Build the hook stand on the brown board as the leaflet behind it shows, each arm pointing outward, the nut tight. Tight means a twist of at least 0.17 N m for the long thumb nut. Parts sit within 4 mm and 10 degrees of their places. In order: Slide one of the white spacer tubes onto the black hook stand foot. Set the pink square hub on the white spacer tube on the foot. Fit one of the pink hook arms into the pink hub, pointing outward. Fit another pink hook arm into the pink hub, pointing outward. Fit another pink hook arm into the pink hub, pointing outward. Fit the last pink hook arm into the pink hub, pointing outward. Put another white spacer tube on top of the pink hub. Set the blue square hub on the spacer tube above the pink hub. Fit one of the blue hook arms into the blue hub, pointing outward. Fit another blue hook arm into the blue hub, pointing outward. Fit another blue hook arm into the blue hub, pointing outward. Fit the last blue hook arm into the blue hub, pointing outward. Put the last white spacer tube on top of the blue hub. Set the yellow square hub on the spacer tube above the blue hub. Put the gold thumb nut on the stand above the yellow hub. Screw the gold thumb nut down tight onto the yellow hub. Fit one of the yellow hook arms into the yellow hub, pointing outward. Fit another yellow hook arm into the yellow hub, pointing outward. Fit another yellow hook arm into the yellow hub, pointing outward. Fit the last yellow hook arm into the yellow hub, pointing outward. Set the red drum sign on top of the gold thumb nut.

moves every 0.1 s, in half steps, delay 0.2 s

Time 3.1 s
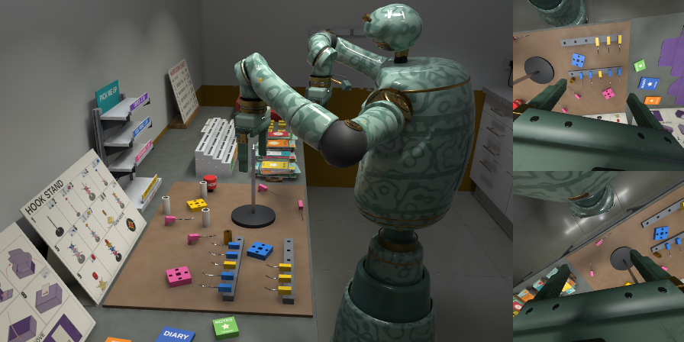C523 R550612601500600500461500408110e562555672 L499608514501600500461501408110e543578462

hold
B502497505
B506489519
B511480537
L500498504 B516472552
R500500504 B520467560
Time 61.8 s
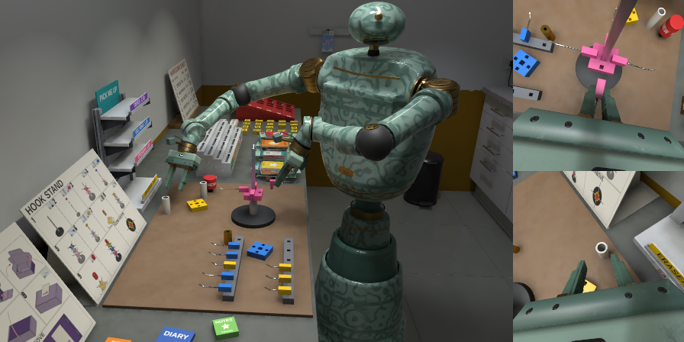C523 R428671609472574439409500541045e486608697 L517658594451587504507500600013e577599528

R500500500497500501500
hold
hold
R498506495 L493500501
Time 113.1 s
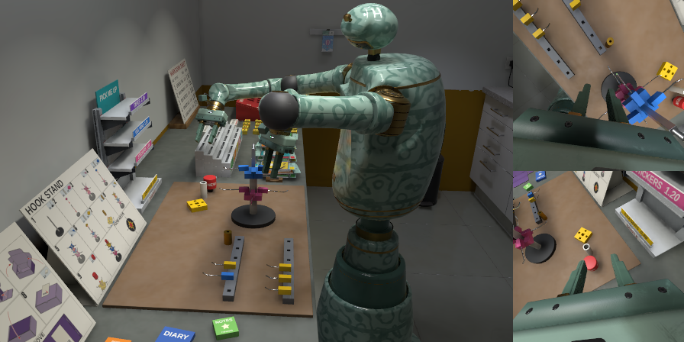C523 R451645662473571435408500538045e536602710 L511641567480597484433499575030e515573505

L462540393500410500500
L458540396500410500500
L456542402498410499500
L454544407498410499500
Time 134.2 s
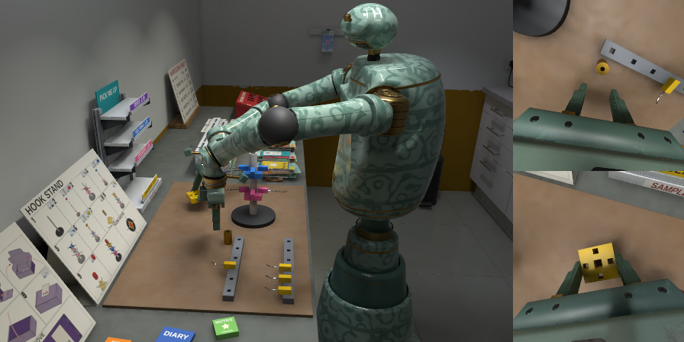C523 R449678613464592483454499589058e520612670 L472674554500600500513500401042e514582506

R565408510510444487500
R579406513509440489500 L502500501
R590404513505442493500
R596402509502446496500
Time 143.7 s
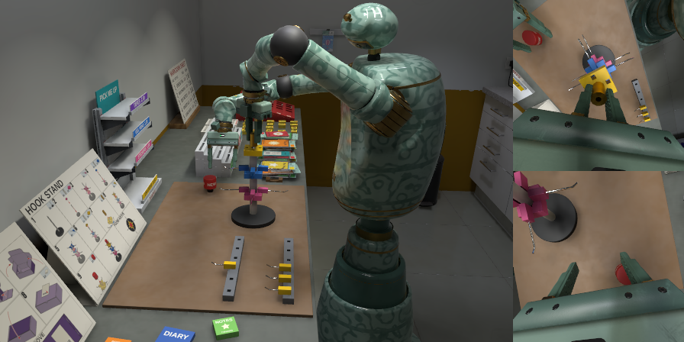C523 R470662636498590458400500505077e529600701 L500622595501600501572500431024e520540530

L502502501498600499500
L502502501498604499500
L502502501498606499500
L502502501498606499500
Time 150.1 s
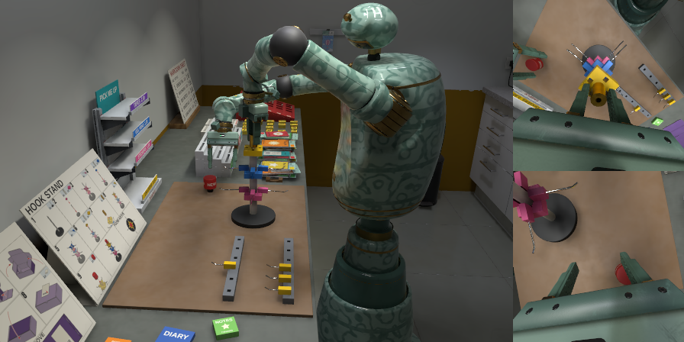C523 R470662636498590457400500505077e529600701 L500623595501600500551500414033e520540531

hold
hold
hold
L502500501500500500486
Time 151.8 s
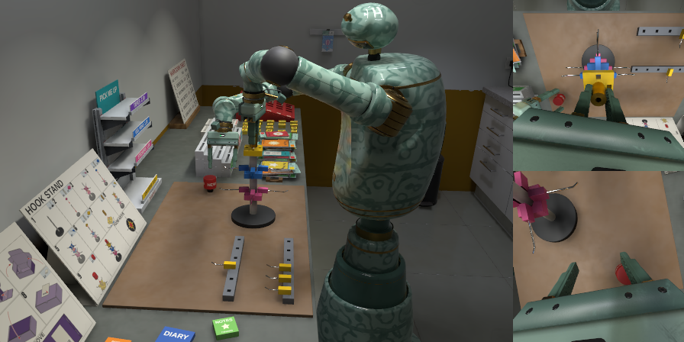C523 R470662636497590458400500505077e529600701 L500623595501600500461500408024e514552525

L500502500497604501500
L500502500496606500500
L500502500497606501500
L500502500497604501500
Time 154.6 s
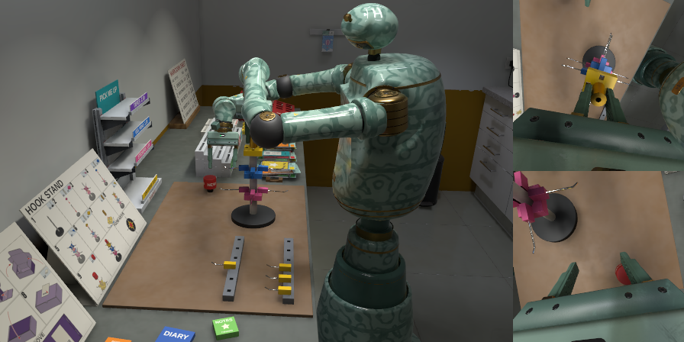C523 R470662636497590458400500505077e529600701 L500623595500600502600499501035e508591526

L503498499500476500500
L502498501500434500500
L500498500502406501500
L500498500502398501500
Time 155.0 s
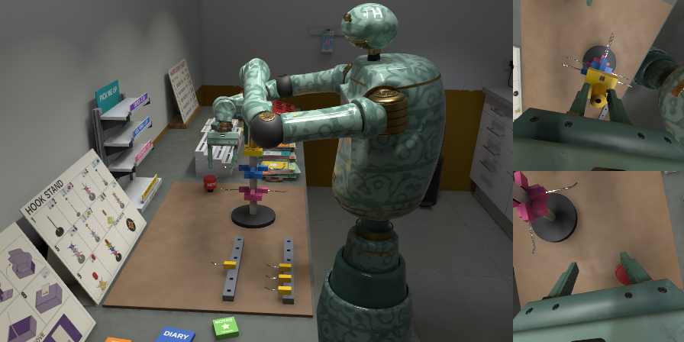C523 R470662636498590457400500505077e529600701 L500623595500600501600500508033e508590526

L503498499502398501500
L501498498502396501500
L500498500502396501500
L500498500502398501500
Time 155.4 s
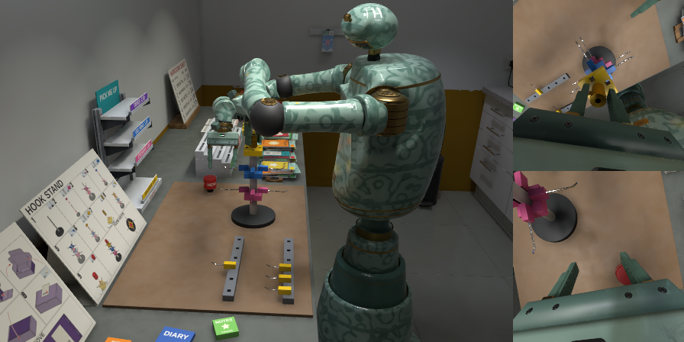C523 R470662636498590457400500505077e529600701 L500623595499600501568500574033e508581524

L500498500502398501500
L503498499502396501500
L503498499502396501500
L503498499502398501500
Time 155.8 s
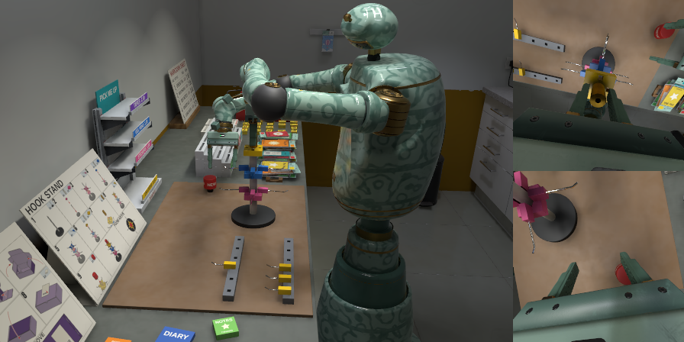C523 R470662636498590457400500505077e529600701 L500623595499600500496500600033e509571523

L500500500502398501500
L500500500502398501500
L503498499502396501500
L503498499502396501500
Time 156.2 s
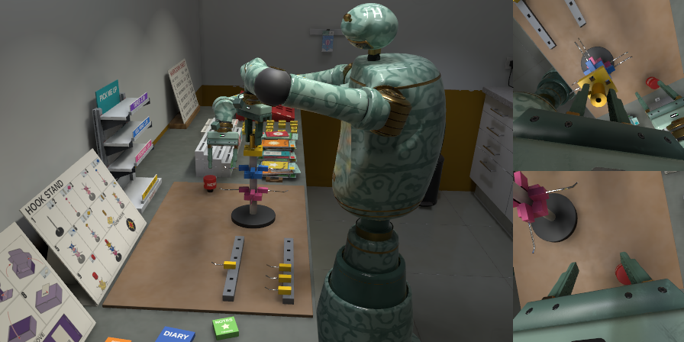C523 R470662636498590457400500505077e529600701 L500623595499600499426500568033e511562524

L502498501500398500500
L502498501502398501500
L502498501502398501500
L503498499503398499500
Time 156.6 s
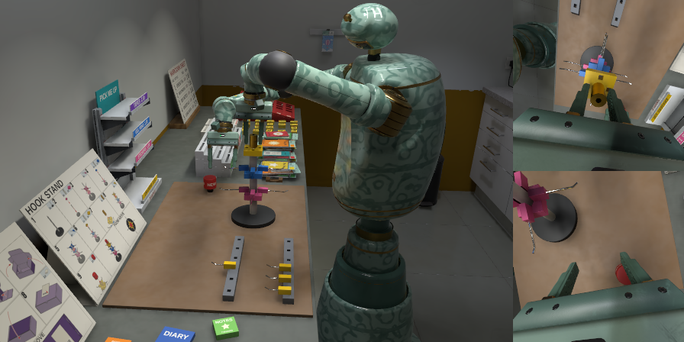C523 R470662636498590458400500505077e529600701 L500624595500600498400499496033e514553526

L503498499503396499500
L502498501502396501500
L500498500500398500500e514474514
L502498501502398501500e508486508
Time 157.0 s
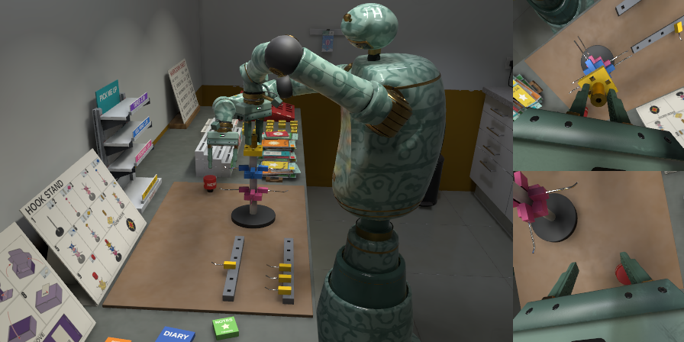C523 R470662636498590458400500505077e529600701 L500623595501600499433500426033e518544529

R501500498 L502500501502398501500e503496499
L501500498502396501500e498504495
L500498500502396501500e501500498
L502498501502398501500e504494502
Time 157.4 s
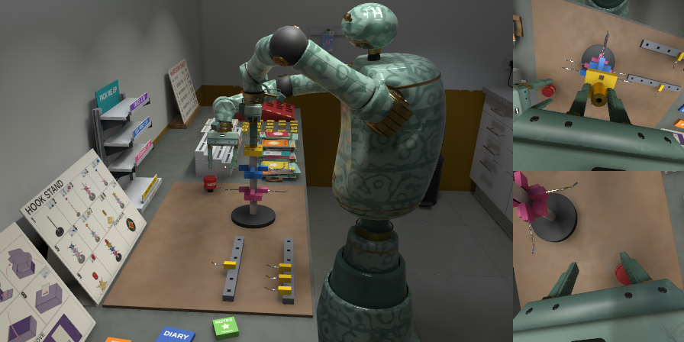C523 R470662636498590457400500505077e529600701 L500623595501600500504500400033e520540531

L502500501500420500500
L502498501500462500500
hold
L501500498
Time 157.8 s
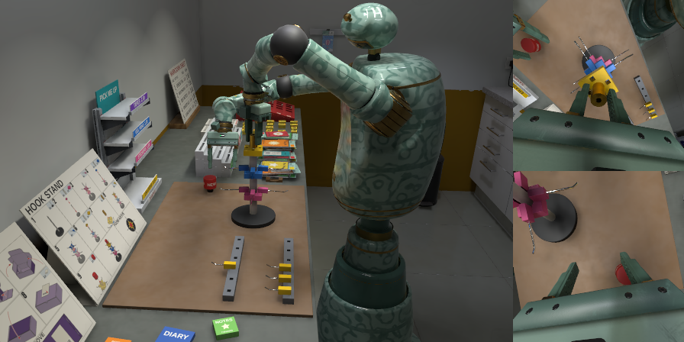C523 R470662636497590458400500505077e529600701 L500623595501600500569500428033e521539532

hold
L500500500500500500485
L502498501
hold
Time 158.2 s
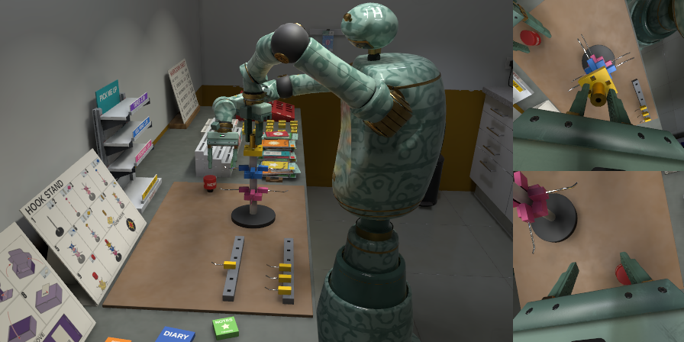C523 R470662636498590458400500505077e529600701 L500623595501600500572500430033e521539532

hold
L502498501500524500500
L502500501500564500500
L502500501500594500500
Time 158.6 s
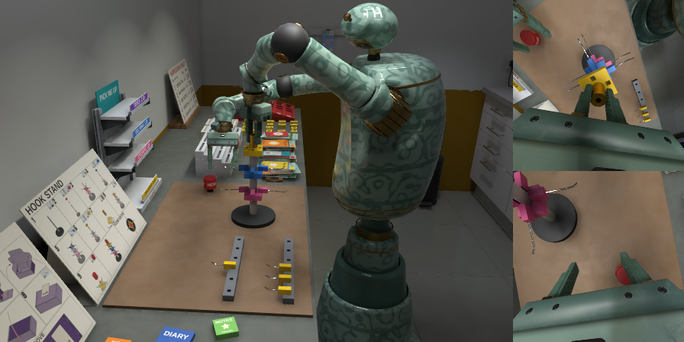C523 R470662636498590458400500505077e529600701 L500623595501600500572500431024e521539532

L500500500498604499500
L500500500498604499500
L500500500498604499500
L500500500498604499500
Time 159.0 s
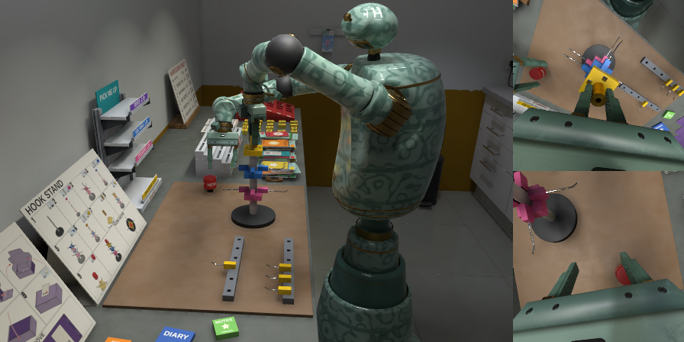C523 R470662636498590458400500505077e529600701 L500623595501600500519500402024e517546528

L500500500496604498500
L500500500496604500500
L500500500497602501500
L500500500497602501500
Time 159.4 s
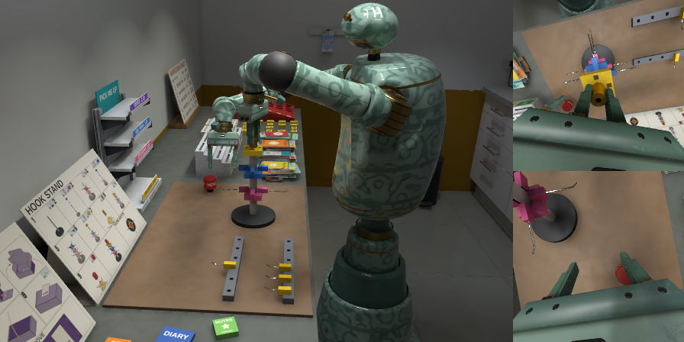C523 R470662636497590458400500505077e529600701 L500623595501600500443500418024e513555525

L500502500497604501500e487548499
L500502500497604501500
L500502500497604501500
L500502500497604501500
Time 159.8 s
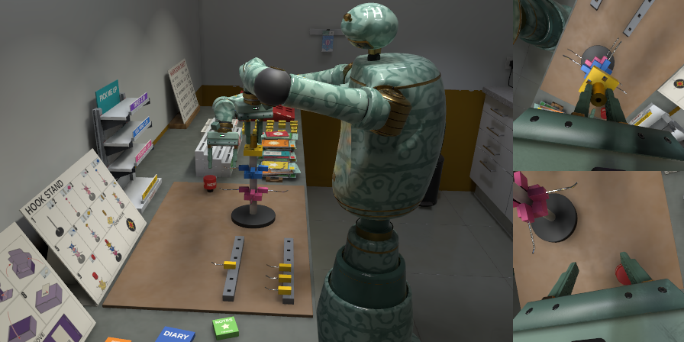C523 R470662636498590458400500505077e529600701 L500623595501600499402500481024e510564523

L500502500497604501500
L500502500497602501500
L500502500497604501500e495550507
L500502500497604501500
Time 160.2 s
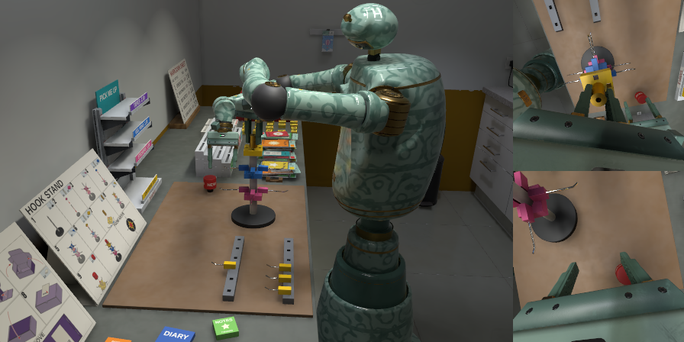C523 R470662636497590457400500505077e529601701 L500623595500600499417500556024e509573523

L502502501498604499500
L502502501498604499500
L502502501498604499500
L502502501498602499500
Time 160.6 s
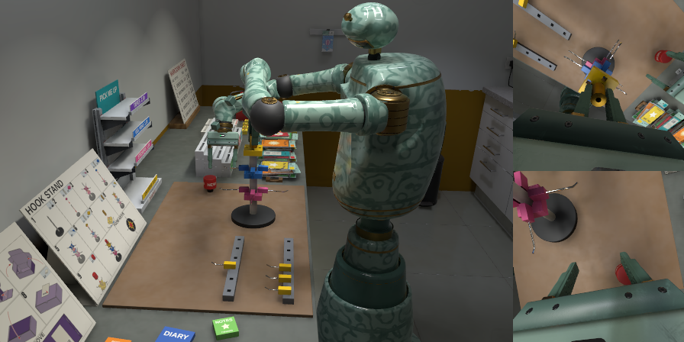C523 R470662636498590458400500505077e529600701 L500623595498600500481500598024e508583524

L502502501496604498500e500524506
L502502501496604498500e500512506
L502502501496604500500e499504502
L502502501497604501500e499500502
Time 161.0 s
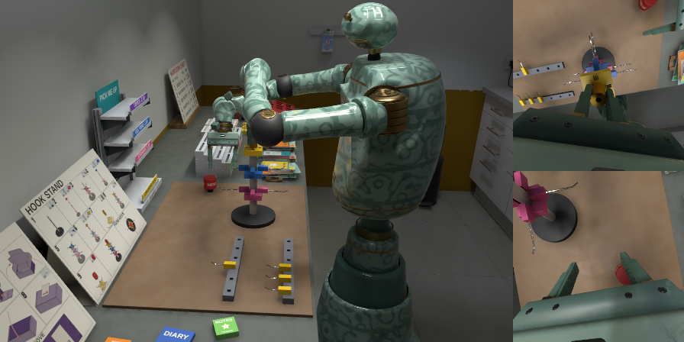C523 R470662636498590457400500505077e529600701 L500623595499600502556499583024e508590525

L502502501497604501500e500500500
L500502500497580501500
L500502500497538501500
L500502500497510501500
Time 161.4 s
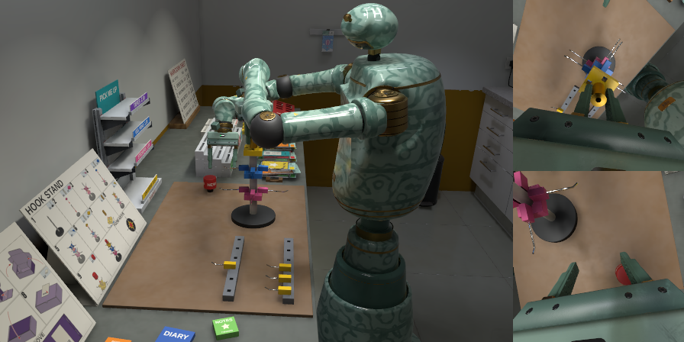C523 R470662635497590458400500505077e529600701 L500623595500600502598499519024e508591525

hold
hold
L500502500499498502510
L500502500499498502509
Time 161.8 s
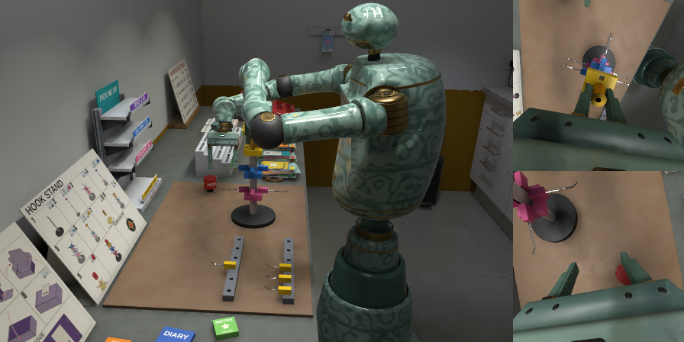C523 R470662636497590458400500505077e529600701 L500623595501600502600499501024e508591526

hold
hold
L503498499500476500500
L503500499500436500500
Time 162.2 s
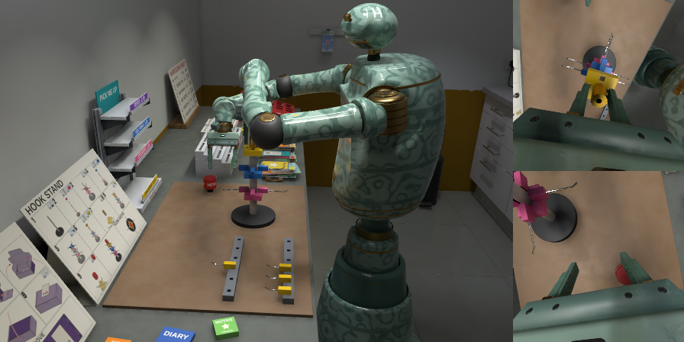C523 R470662636498590457400500505077e529600701 L500624595500600502600500502033e508592526

L502500501502406501500
L500498500502398501500
L500498500502396501500
L500498500502396501500
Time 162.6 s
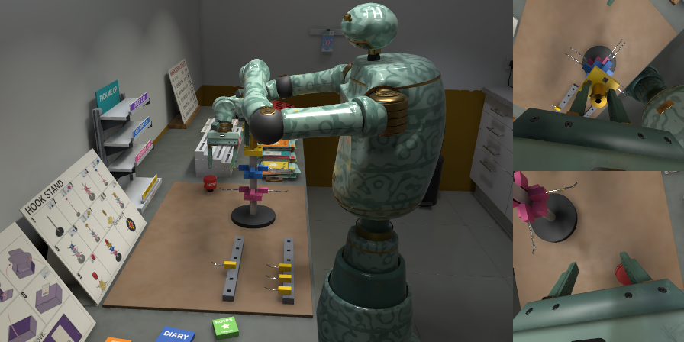C523 R470662636498590457400500505077e529600701 L500624595500600501591500542033e508587524

L501498498502398501500
L501498498502398501500
L502498501502396501500
L502498501502396501500
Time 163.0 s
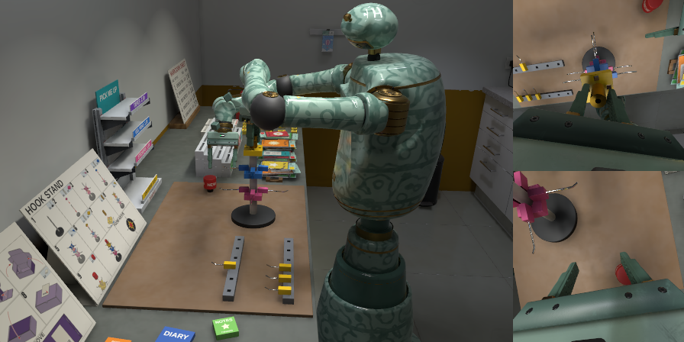C523 R470662636498590457400500505077e529600701 L500624595499600501534500594033e509577523

L503498499502398501500
L503498499502398501500
L501498498502398501500
L500498500502396501500
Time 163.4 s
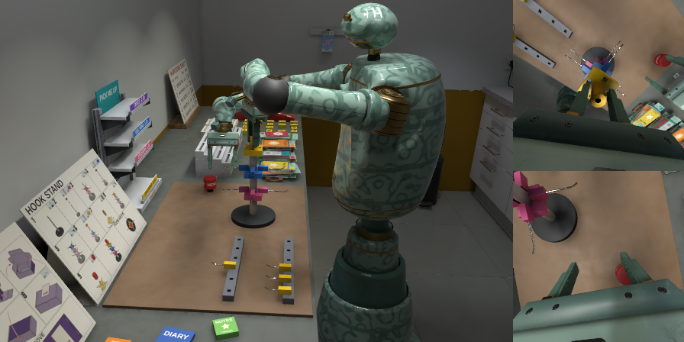C523 R470662636498590457400500505077e529600701 L500624595498600500458500591033e510567523

L502498501502396501500
L502498501502398501500
L503498499503398499500
L503498499503398499500
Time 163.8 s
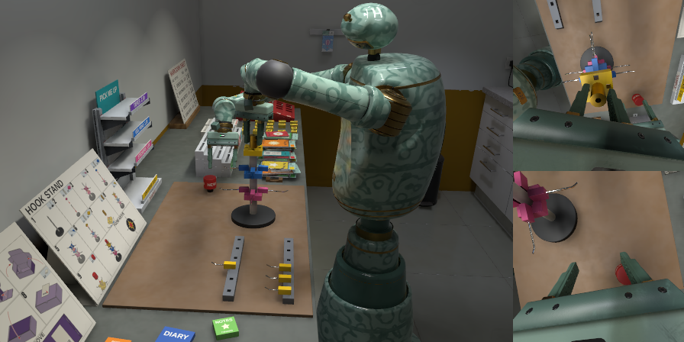C523 R470662636498590457400500505077e529600701 L500624595499600499406499534033e512557525

L502498501502396501500
L500498500500396500500
L502498501500398500500
L502498501502398501500
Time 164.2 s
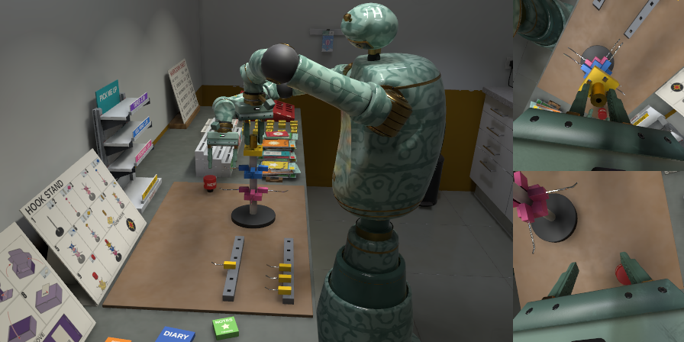C523 R470662636498590458400500505077e529600701 L500624595500600499410499457033e516549527

L503498499502398501500e516470513
L503498499502398501500e507488503
L500498500502398501500e503496499
L500500500502396501500e501498498
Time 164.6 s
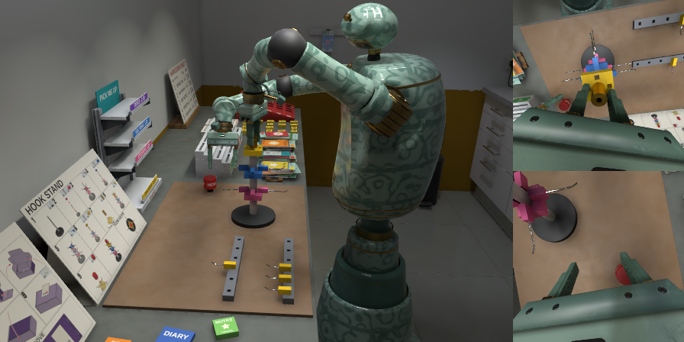C523 R470662636498590457400500505077e529600701 L500624595501600499466499406033e519541531

L502500501502396501500e501498498
L502500501502396501500
L500498500502420501500
L502498501500462500500
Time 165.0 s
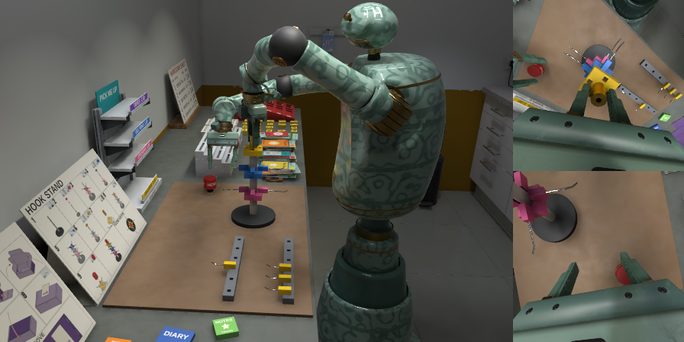C523 R470662636498590457400500505077e529600701 L500624595501600500542500409033e520540531

hold
hold
hold
L500498500500500500485
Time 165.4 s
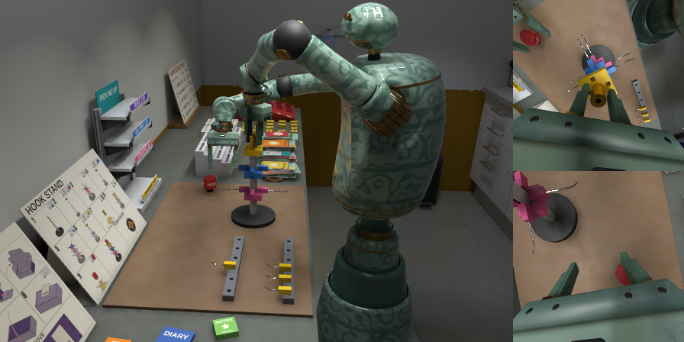C523 R470662636498590457400500505077e529600701 L500624595501600500572499431033e522537533

hold
hold
hold
L500498500500524500500
L500500500500566500500
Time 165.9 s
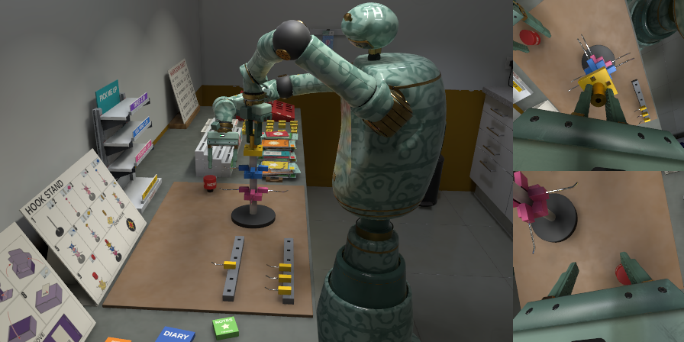C523 R470662636498590458400500505077e529600701 L500624595501600500572499431024e522537533

L501500498500594500500
L500500500498602499500
L500500500498604499500
L500500500498604499500
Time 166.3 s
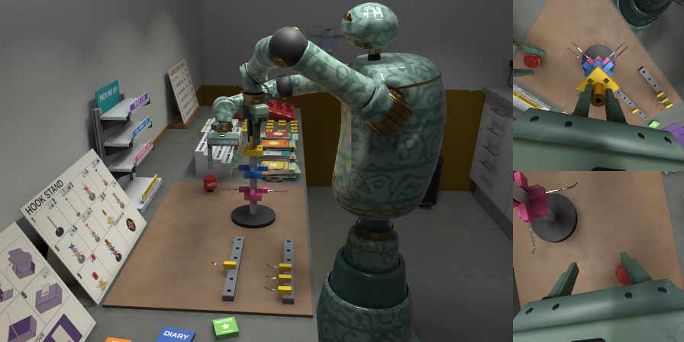C523 R470662636498590457400500505077e529600701 L500624595501600500538500407024e519542530

L500500500498604499500
L500500500496604498500
L500500500496604500500
L500500500497604501500
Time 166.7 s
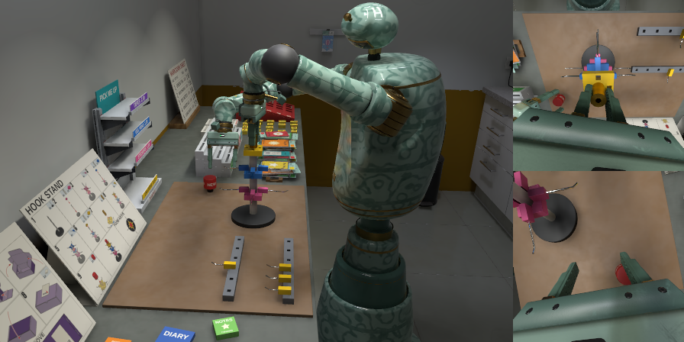C523 R470662636497590458400500505077e529600701 L500624595501600500461500408024e515551526

L500502500497604501500
L500502500497602501500
L500502500497602501500
L499502502497604501500
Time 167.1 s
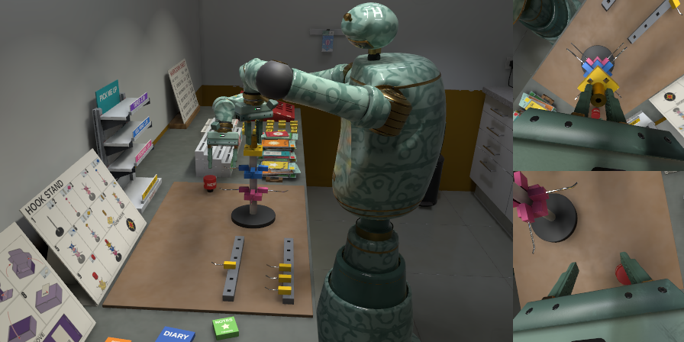C523 R470662636498590458400500505077e529600701 L500624595501600499407500463024e512560524

L499502502497604501500e490546502
L499502502497604501500
L499502502499604502500
L502502501499604502500
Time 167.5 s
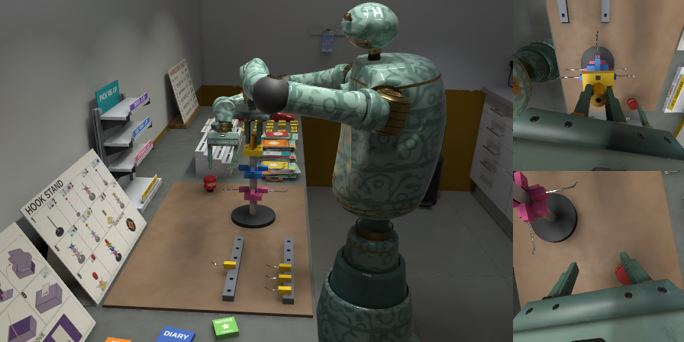C523 R470662636497590458400500505077e529600701 L500624595500600499408500539024e510569523

L502502501498602499500e495548502
L502502501498602499500
L502502501498604499500
L502502501498604499500
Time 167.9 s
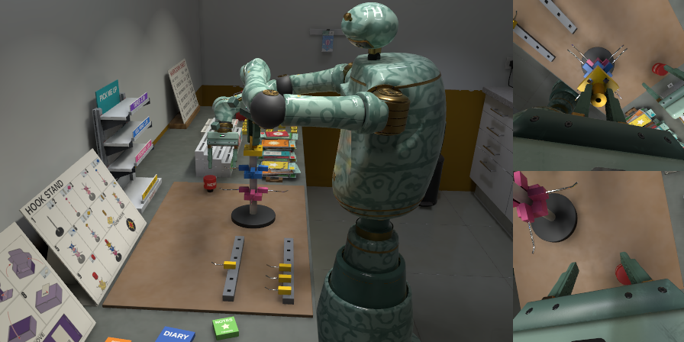C523 R470662636498590457400500505077e529600701 L500624595499600500462500593024e508578523

L502502501498604499500e500546511
L502504501498604499500
L502504501496604498500e501524509
L502504501496604500500e500506504
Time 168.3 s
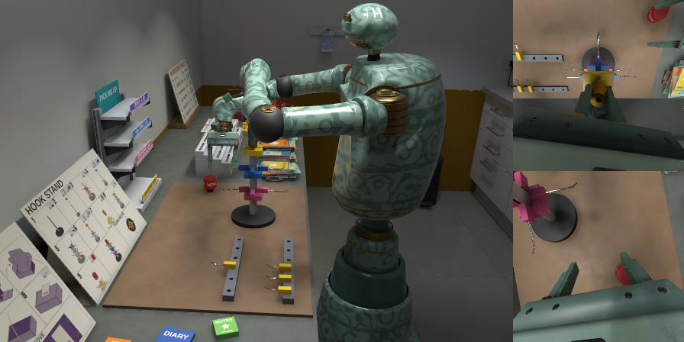C523 R470662636497590457400500505077e529600701 L500624595499600501539499592024e508588525

L502504501497604501500e500500500
L503504499497604501500e500498500
L503504499497580501500
L501504498497538501500
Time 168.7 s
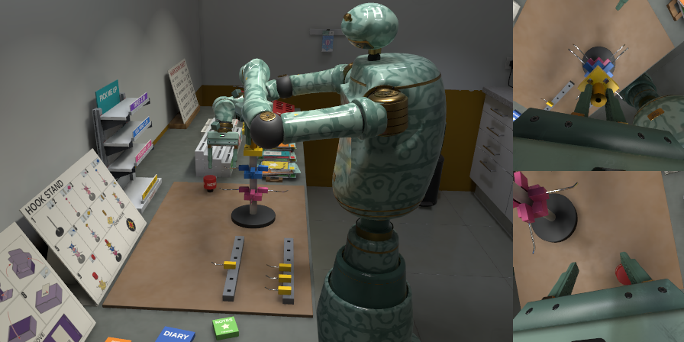C523 R470662636498590458400500505077e529600701 L500624595500600502593499537024e508591525

L500504500497510501500
hold
hold
L500504500499500502510
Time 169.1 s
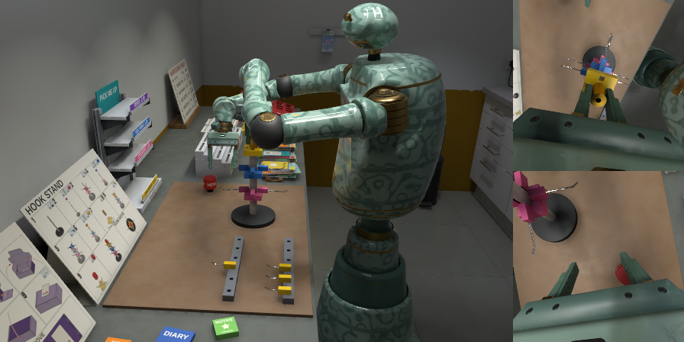C523 R470662636497590457400500505077e529600701 L500624595501600502600499501024e508592526

L501504498499500502509
hold
hold
L502498501500476500500
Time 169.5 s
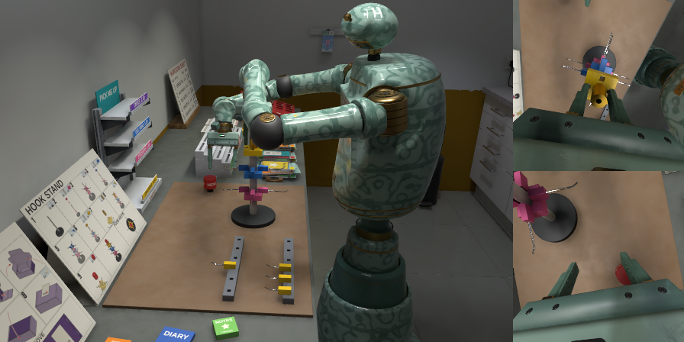C523 R470662636498590457400500505077e529600701 L500624595500600502600500501033e508592526

L502498501500434500500
L500498500502406501500
L500498500502398501500
L502498501502396501500
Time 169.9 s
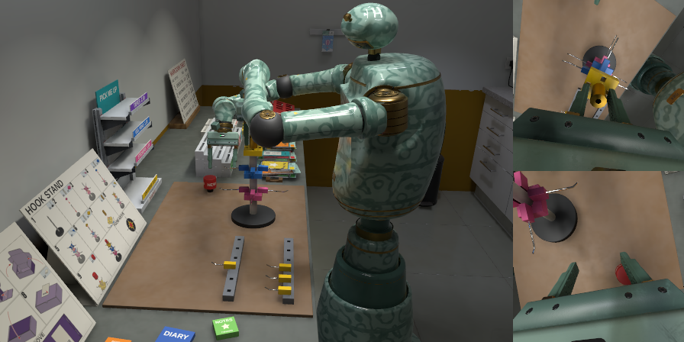C523 R470662636498590457400500505077e529600701 L500624595500600501597500524033e508589525

L503498499502396501500e502464490
L501498498502398501500
L500498500502398501500
L500498500502396501500
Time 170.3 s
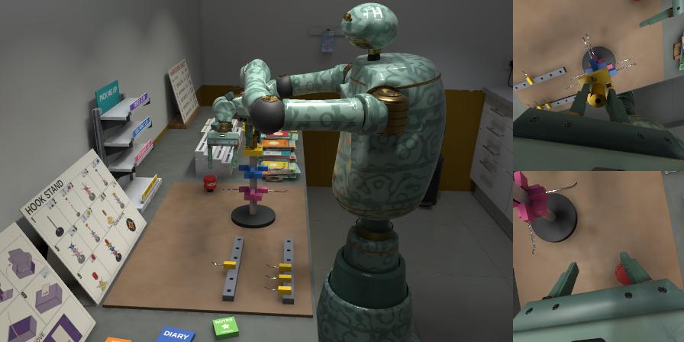C523 R470662636498590457400500505077e529600701 L500624595499600501552500586033e508580523

L503498499502396501500
L503498499502396501500
L503498499502398501500
L502498501502398501500
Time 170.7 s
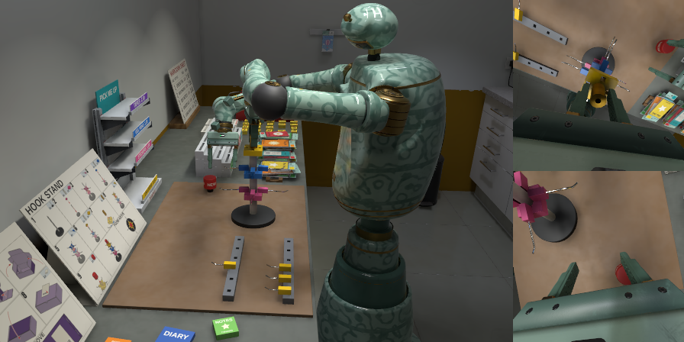C523 R470662636498590457400500505077e529600701 L500624595499600500476500597033e509570523

L500498500502398501500
L500498500502396501500
L503498499502396501500
L503498499502398501500
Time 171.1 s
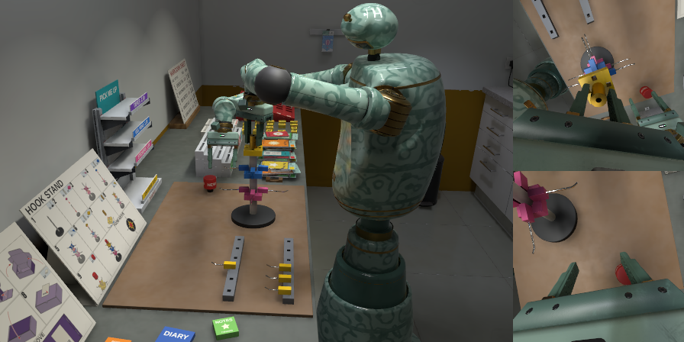C523 R470662636498590457400500505077e529600701 L500624595499600499415499552033e511561524

L502498501502398501500
L500498500503396499500
L502498501503398499500
L503498499502398501500
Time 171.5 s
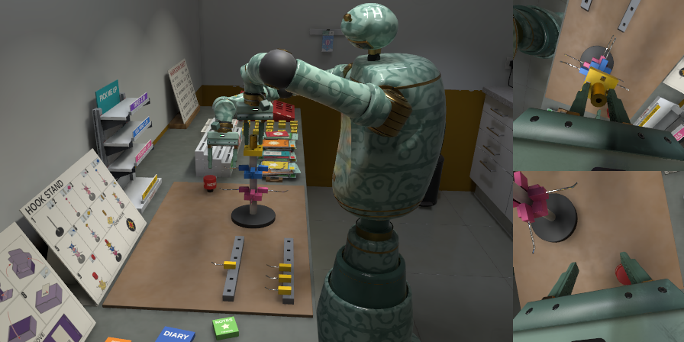C523 R470662636498590458400500505077e529600701 L500624595499600498403499476033e514552526

L503498499500396500500
L502498501500398500500
L500500500502398501500e513478512
L502500501502420501500e503496499
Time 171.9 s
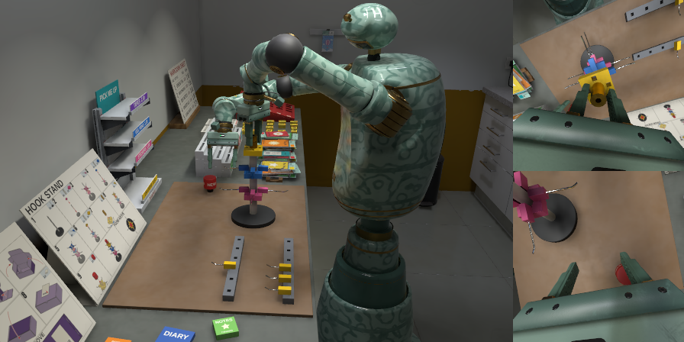C523 R470662636498590458400500505077e529600701 L500624595501600499449499414033e518543530

L503500499502462501500
hold
L500498500500500500500
hold
